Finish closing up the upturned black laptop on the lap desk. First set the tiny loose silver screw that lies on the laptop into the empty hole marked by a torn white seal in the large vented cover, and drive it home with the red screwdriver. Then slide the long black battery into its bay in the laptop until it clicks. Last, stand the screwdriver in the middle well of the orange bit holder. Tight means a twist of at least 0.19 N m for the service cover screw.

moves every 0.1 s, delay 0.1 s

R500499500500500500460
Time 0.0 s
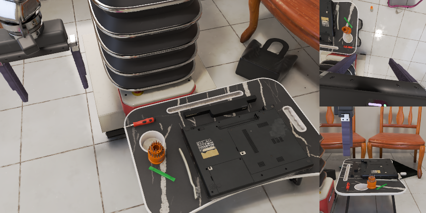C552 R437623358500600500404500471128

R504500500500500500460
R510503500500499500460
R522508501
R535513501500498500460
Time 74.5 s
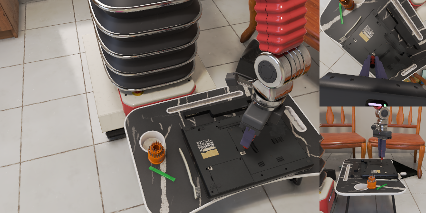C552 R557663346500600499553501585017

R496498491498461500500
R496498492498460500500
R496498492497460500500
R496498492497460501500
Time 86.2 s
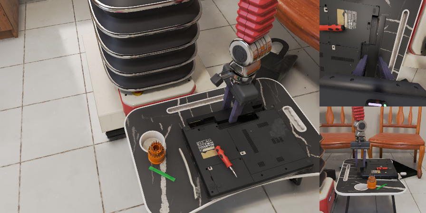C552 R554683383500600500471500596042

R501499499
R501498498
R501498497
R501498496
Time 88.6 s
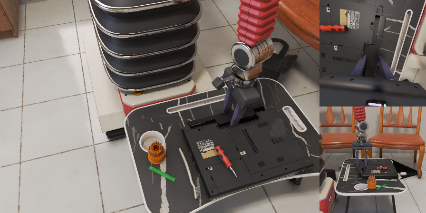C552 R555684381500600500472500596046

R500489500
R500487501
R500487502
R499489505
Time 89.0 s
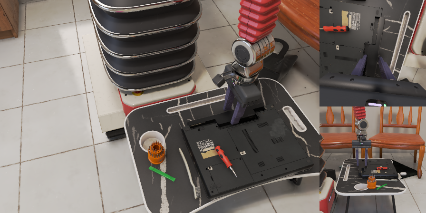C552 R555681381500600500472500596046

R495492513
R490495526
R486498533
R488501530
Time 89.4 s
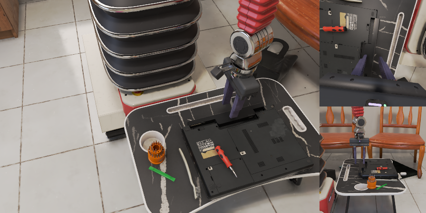C552 R553678386500600500471500596046

R493503521
R497507512
R499510505
R500511501
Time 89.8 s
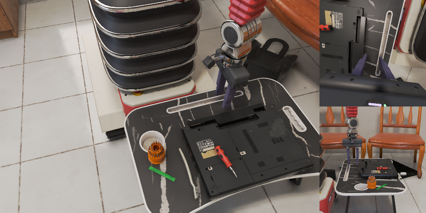C552 R550679395500600500471500596046

R500509500
R500506499
R500503499
hold
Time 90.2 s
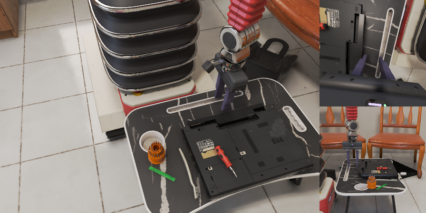C552 R550683395500600500471500596046

R500499500500499500500
hold
hold
R501499498
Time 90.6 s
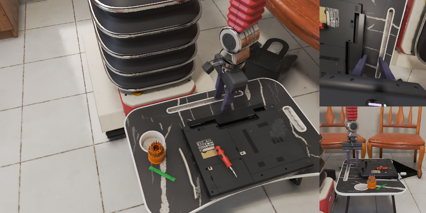C552 R550684395500600500471500596046

R501498496
R502498494
R502498494
R502499494
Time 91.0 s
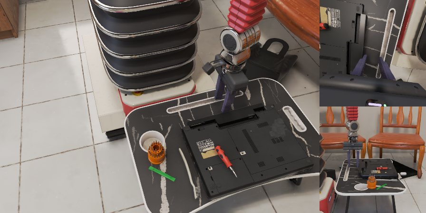C552 R550684394500600500471500596046

R501499495
R501499495
R502499495
R502499495
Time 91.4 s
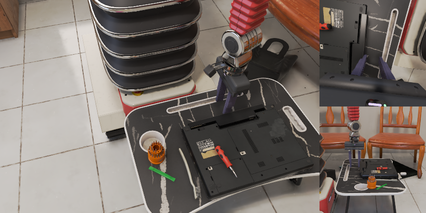C552 R551684392500600500471500596045

R501499496
R500499497
R501499498
R501499498
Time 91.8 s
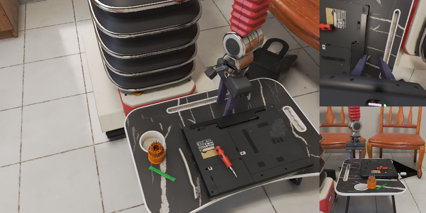C552 R551684390500600500471500596045

hold
hold
hold
R501498498
hold
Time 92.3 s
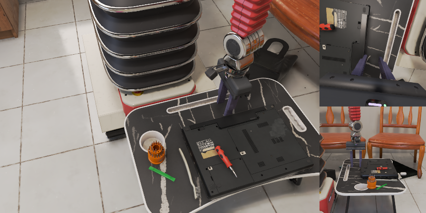C552 R551684390500600500471500596045

R501498497
R501498496
hold
hold
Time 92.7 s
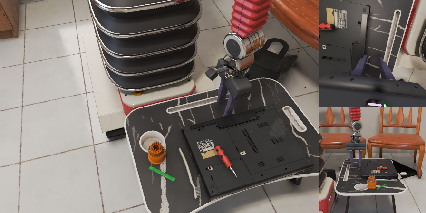C552 R551684390500600501470499596044

hold
hold
hold
R501494500
R500488501499501499483
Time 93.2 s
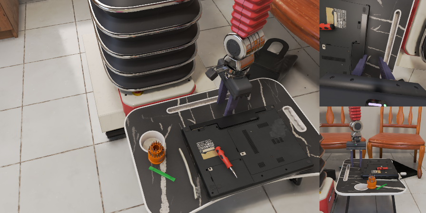C552 R551684390500600501470499596044

R500476499498502498500
R498468494497505498500
R497473486493512494500
R495486479491519491500
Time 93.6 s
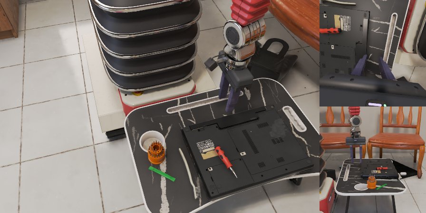C552 R551674388502600497475504597043

R495494476489522489500
R495495474489523488500
R494495474489522487500
R494495473489522486500
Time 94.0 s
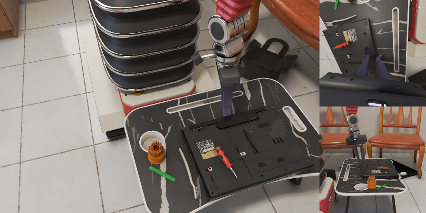C552 R549672378514597480508519598027

R494494473489522486500
R494493474490522485500
R494493473490521484500
R494494474490520484500
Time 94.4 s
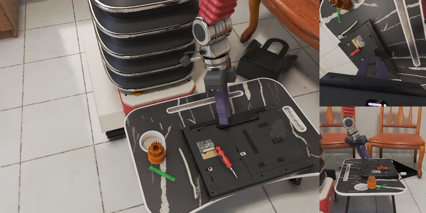C552 R547670367524589461541527587027

R494493473490520483500
R494493474491519483500
R494495476492518484500
R494497480493517487500
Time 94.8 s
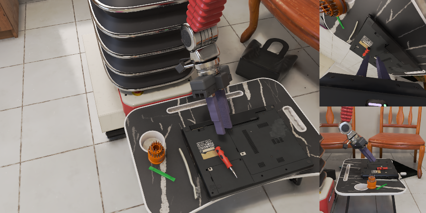C552 R545667357530576443569524568027

R494501483493516491500
R494504486493516494500
R495505490495513496500
R496503494496510497500
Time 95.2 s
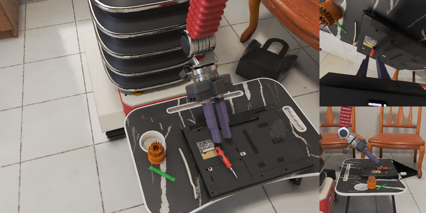C552 R542669350525567430585519549027

R498501496
hold
hold
hold
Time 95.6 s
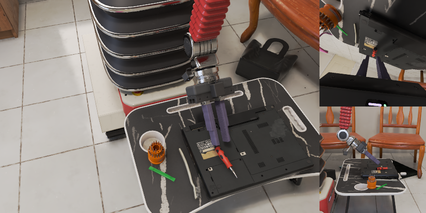C552 R541670348521565427588519543027

R501504499500501500500
R501510498
R501514499
R500515500
R500513500
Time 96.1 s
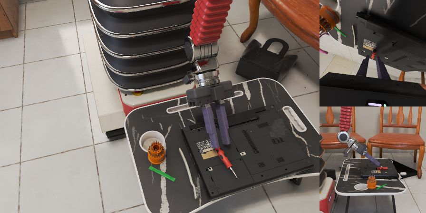C552 R542673348521565427589519542027

R499511500
R500505500
hold
hold
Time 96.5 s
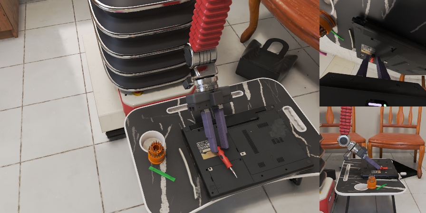C552 R542678348521565427589519542027

R500499500500500500494
hold
hold
hold
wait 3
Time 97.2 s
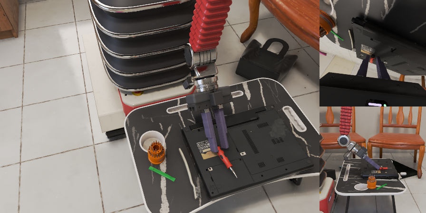C552 R542678348521565427589519542022

R500499500500500500494
hold
R500499500500500500494
hold
R500499500500500500494
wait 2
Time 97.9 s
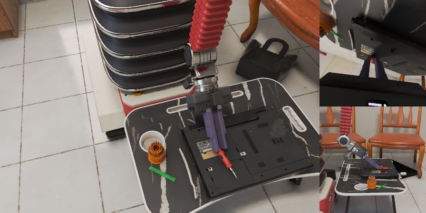C552 R542678348521565427589519542017

R500492500
R499484500500500501500
R496470500499496505500
R492462500498491510500
R483460500496482520500
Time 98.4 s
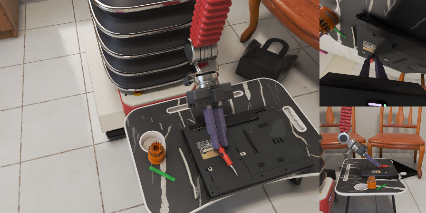C552 R541672348520565427587521544017

R475465500495474530500
R471470500494469535500
R471472500494467535500
R471473501493466534500
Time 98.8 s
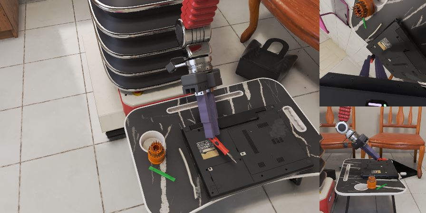C552 R533658348520568430556552565017

R471473501493466534500
R471477500493467534500
R472481500493467535500
R472487500494468534500
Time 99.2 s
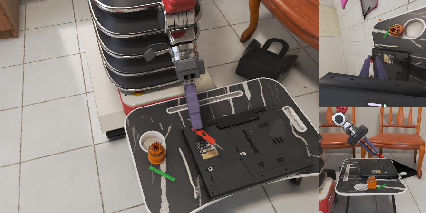C552 R521648348519571432492570571017

R473490500494468534500
R473493500494469534500
R474495501495469534500
R474495501496469534500
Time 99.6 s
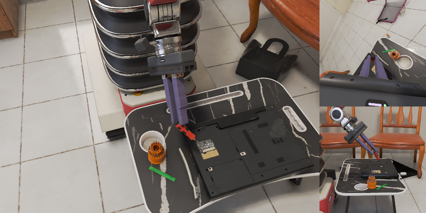C552 R510644348515573434433557547017

R474495500496469533500
R475496500497470531500
R477499501498472529500
R484504501499480521500
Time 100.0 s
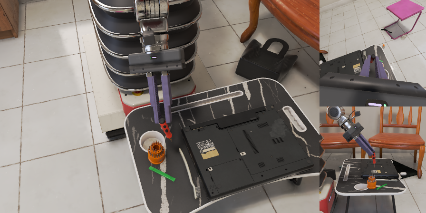C552 R500643349510575435402519508017

R492510500499490511500
R497509500
R499504500
R500499500500500500500
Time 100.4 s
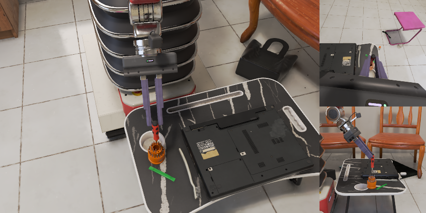C552 R495646349507576436401500489017

hold
hold
R499504502
R499509503
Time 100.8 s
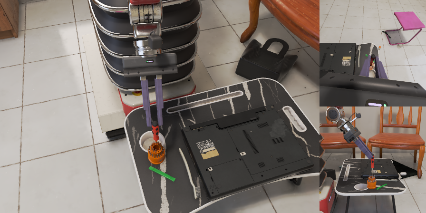C552 R495646349507576436401500489017

R499516502
R499521501
R499523501
R500522500
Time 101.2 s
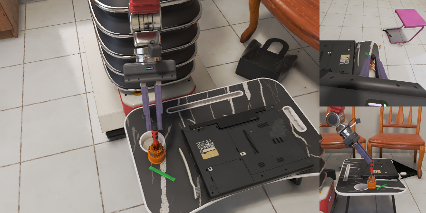C552 R495654349507576436401500489017

R500517500
R500514501
R500511501
R500511500
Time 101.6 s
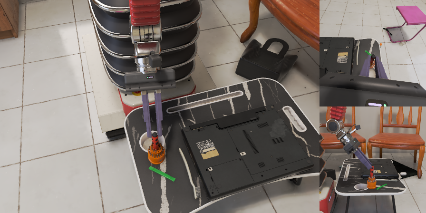C552 R495661349507576436401500489017

R500510500
R500509501
R500504500
R500501500
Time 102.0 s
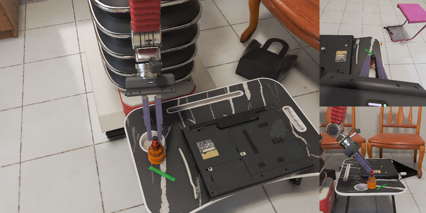C552 R495665349507576436401500489017

hold
hold
R500499501500500500519
hold
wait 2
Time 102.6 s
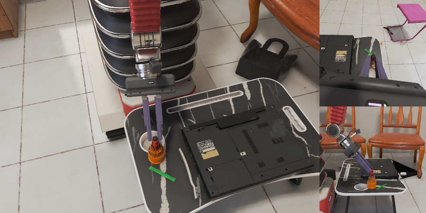C552 R495665349507576435401500489019

hold
hold
R500496501
R500492503
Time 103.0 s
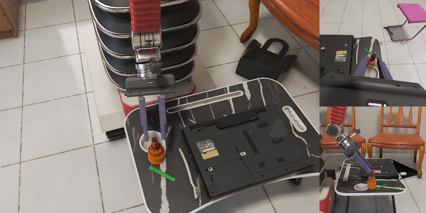C552 R495665350507576436401500489036

R499485506
R499477508
R499469508
R499461506
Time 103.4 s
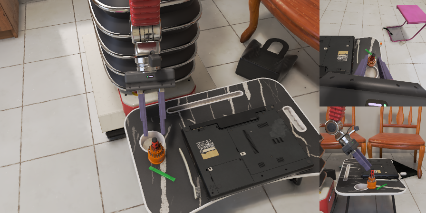C552 R494660352507576436401500489036

R499457503
R500456501
R500463501
R500473501
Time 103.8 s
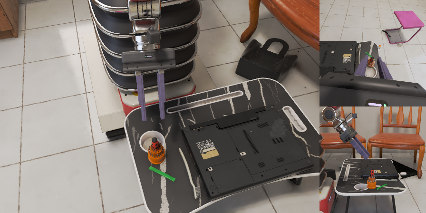C552 R494644353507576436401500489036

R500485500
R500493500
hold
hold
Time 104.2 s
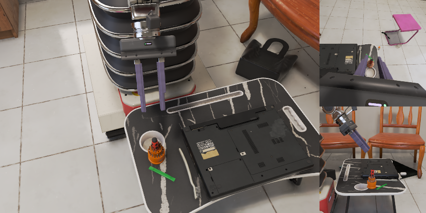C552 R494637354507576436401500489036

hold
hold
hold
hold
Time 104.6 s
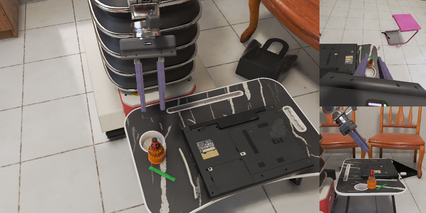C552 R494637354507576436401500489036

hold
hold
hold
hold
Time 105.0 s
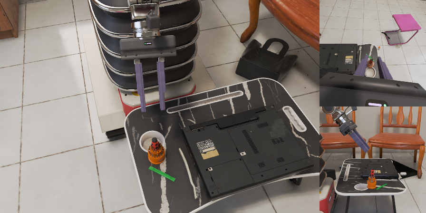C552 R494637354507576436401500489036

done
